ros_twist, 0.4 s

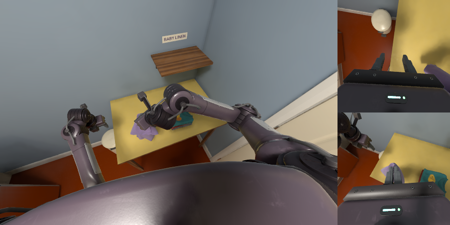R 423 62 388, 55 44 -71, 62 -78 0, 2. L 500 339 210, 20 4 -98, 24 -97 1, 50. Base. Camera 125 -12 841, 54 -10 -83, -18 -98 0

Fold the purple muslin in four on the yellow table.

right_twist: {linear: {x: 0.018, y: 0.003, z: -0.025}, angular: {x: -0.01, y: -0.02, z: -0.02}}
right_gripper: {position: 0.001}
left_twist: {linear: {x: 0.000, y: 0.000, z: 0.000}, angular: {x: 0.00, y: 0.00, z: 0.00}}
left_gripper: {position: 0.050}
cmd_vel: {linear: {x: 0.000, y: 0.000}, angular: {z: 0.000}}
